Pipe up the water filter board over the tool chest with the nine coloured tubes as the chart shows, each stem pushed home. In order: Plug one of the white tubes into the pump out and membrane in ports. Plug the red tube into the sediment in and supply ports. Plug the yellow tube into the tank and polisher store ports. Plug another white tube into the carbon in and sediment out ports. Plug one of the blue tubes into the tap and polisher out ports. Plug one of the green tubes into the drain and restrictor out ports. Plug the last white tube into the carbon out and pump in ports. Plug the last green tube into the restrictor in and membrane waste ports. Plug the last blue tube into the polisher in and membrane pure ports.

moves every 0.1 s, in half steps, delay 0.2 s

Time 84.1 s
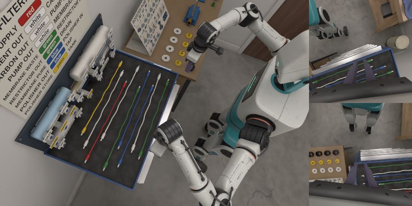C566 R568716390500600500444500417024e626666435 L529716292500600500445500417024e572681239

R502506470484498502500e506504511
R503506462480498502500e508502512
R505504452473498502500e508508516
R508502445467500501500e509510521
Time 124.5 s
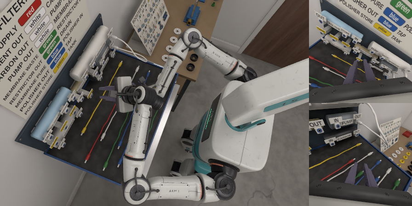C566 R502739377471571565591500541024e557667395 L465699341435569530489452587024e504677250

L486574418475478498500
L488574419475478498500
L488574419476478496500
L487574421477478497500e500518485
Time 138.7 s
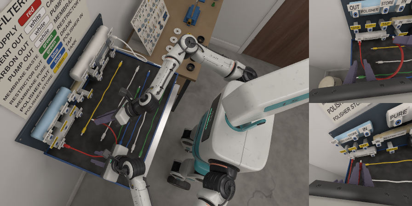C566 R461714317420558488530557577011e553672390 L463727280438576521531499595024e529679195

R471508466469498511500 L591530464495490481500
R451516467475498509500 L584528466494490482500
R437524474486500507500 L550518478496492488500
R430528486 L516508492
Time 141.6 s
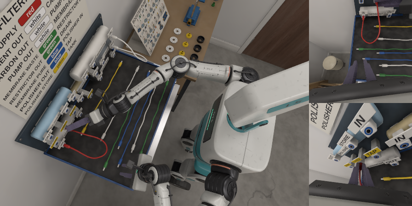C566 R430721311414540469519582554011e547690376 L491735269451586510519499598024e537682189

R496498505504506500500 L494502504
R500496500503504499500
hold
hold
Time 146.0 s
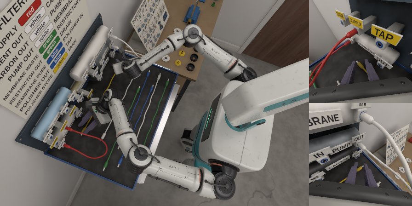C566 R479738413472571565591500540024e561674407 L437750316441571462446500584035e506685275

hold
L499504502500500500500
L499504502500500500465
hold
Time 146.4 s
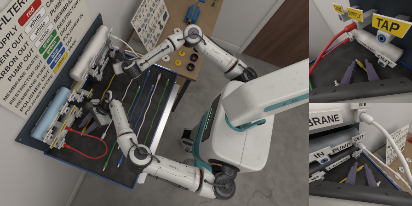C566 R479738413471571565591500540024e561674407 L437753316440571462446500584035e506686275

hold
hold
hold
hold
hold
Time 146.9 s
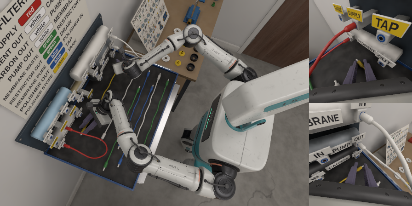C566 R479738413471571565591500540024e561674407 L437753317440570462446500584016e506686276

hold
hold
hold
R499512456500488500500 L512486496501506498500
R499524415500476500500 L526468494501514498500
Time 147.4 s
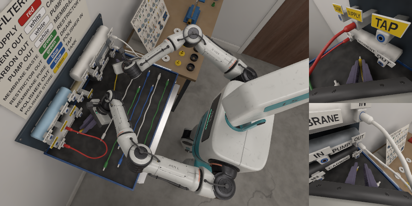C566 R479738413471571565591500540024e561674407 L437753317440570462446500584012e506686276

R499526398500472500500 L541466489500524500500e491454433
R500524407500474500500 L556478486500530500500e493456428
R500516444498484499500 L562484487500532500500
R499506482498494499500 L558486490500530500500
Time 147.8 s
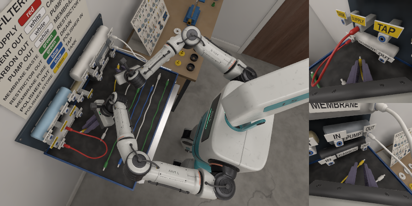C566 R478742398462570560585500553024e559675404 L443748315436571469456500590012e505680267

R500500500 L535492493499518497500
L512498498499506497500
hold
hold
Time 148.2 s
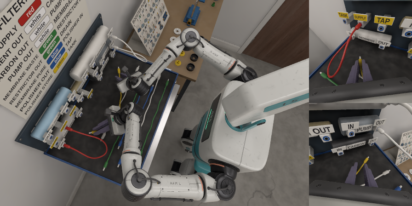C566 R479744391458571557580500559024e558676403 L454745313431570483475499597012e505675253

hold
R499504513500512500500
R498508525500526500500
R497510529500530500500
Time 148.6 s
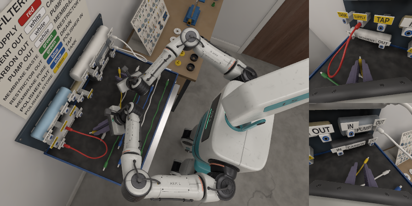C566 R478744391458571557581500559024e558676403 L454745313432571483476500597012e505675253

R497506529500530500500
R499508528500530500500
R497508527500528500500
R497508529502528501500
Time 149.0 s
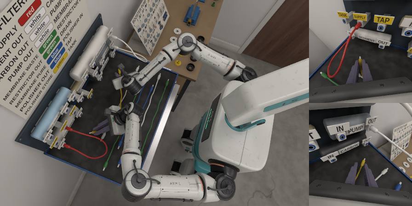C566 R478746397471571564591500541024e555679398 L454745313432571483476500597012e505675253

R497510527502528501500
R500524515500516500500
R500536504500504500500
R499526502
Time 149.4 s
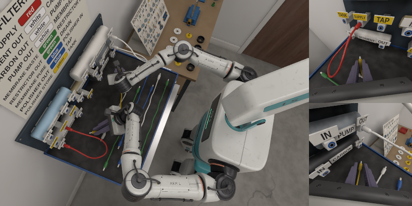C566 R477748403487571569598500519024e551684391 L454745313432571483476500597012e505675253

R498508499
hold
hold
R498504499500500500476
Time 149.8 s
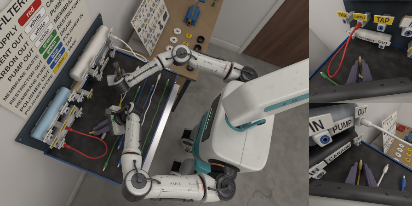C566 R478753404488571570599500517023e551687390 L454745313432571483476500597012e505675253

hold
hold
hold
hold
hold
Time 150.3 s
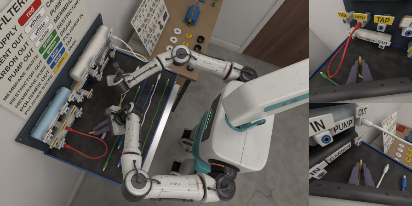C566 R477753404488570570599500517012e551688389 L454745313432571483476500597012e505675253

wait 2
R505476493498490499500e509468519 L526492500500514500500
R506450481498478499500 L556486500500528500500
R505432463500474500500 L581486493500524500500
R496432446500472500500 L589486485500516500500
R488436434500470500500 L560462475498518499500
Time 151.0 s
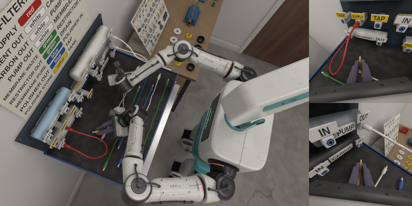C566 R478748402482571568597500526012e552682393 L460744313430571491486500599012e505673248

R485440422501470498500 L522432468498526499500
R483442415501470498500 L489418465501528498500e538466399
R482444414500470500500 L466414468501528498500
R483446417499470502500e502466475 L455412473500530500500
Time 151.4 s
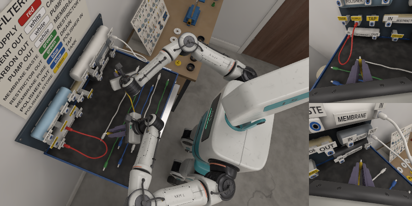C566 R476733387467571563588500547012e554673393 L473735308429570502503500600012e508668235

R482444419500470500500e503466473 L451416471499530502500
R483444415500470500500e500472470 L440436462499526502500
R483444415498470499500e502474470 L427460457500520500500
R481446416500470500500 L420494453500512500500
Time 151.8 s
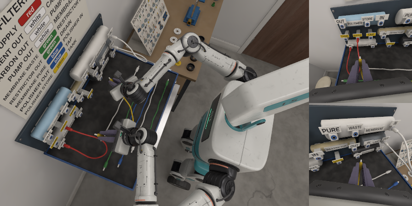C566 R472721369453571553575500566012e554665387 L465716302432571518525500597012e518665215

R481446416500470500500 L417520455499506502500
R483444417500470500500 L420536462
R483444417499470502500 L428538474
R483444417499470502500 L440534492
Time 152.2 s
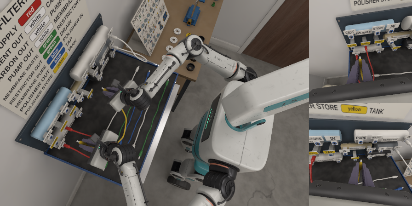C566 R468708349443571541558499581012e554660380 L447713292434571525535499594012e522670206

R485448422500472500500 L453528504
R491468453500482500500 L474516506
R497490486
hold
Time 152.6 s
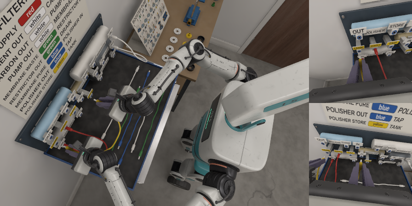C566 R465696331435571528538499592012e555657371 L434720289434571525536500593012e519674209

hold
hold
hold
L486500507e495490511
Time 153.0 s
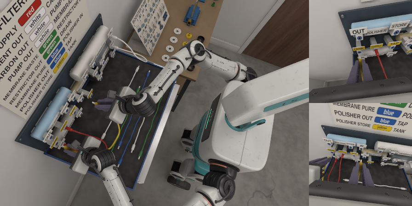C566 R464695329434571526536499593012e555657370 L433721289434571525535500594012e518674209

L473500513
L476498512
L482500506
L488500504
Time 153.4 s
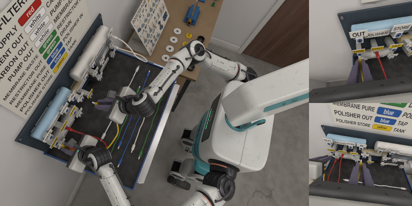C566 R464695329434571526536499593012e555657370 L429721291434571525535500594012e517672212

L491500505
L494500504
hold
hold
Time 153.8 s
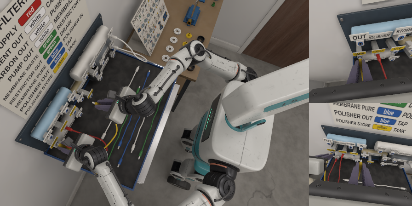C566 R464695329434571526536499593012e555657370 L427721291434571525535500594012e516672214

L485498505501502503500
L472496510502504505500
L462496512503504508500
R497502501498500499500 L454494516504502510500
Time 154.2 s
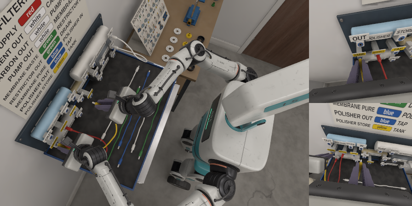C566 R465695329434571526536499593012e555657370 L425721292434571526536500593012e515673215

L454494516
hold
L470496509503500508500
L484498502500498504500
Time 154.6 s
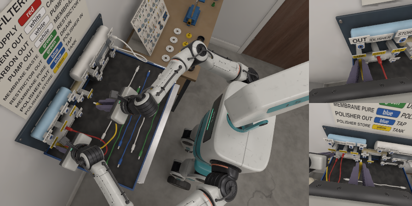C566 R466694329434571525536500593012e555657371 L424721293435571526537500593013e514673217

L491500501501498503500
L496500500501498503500
hold
hold
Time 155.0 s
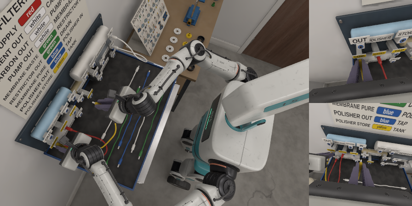C566 R464695330434571525536500593012e555657371 L424721293435571526536500593012e514673216

R498500499e503492499 L496500500499498502512
hold
L496500500
L496502500502500501500
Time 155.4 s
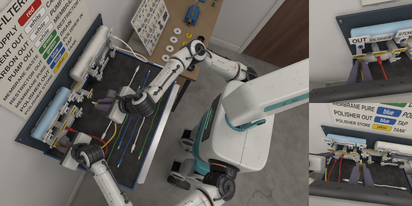C566 R464694329434571525536500593012e555656371 L424721293435571525536500593012e514673216

R500500500497500501500 L503498499
R499498491487500505500 L529476488
R497498481474500511500 L554452479
R498498478467500512500 L572442472
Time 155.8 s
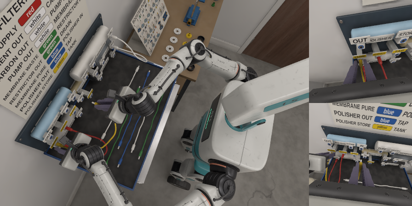C566 R464695329434571524536502593012e555656371 L424720292434571525536500593024e514673216

R496498479467500512500 L584446470e542484450
R494498478467498512500 L592454476498496499500
R497498477467498512500 L598466484499492497500
R496496479466500514500 L601482503501486498500
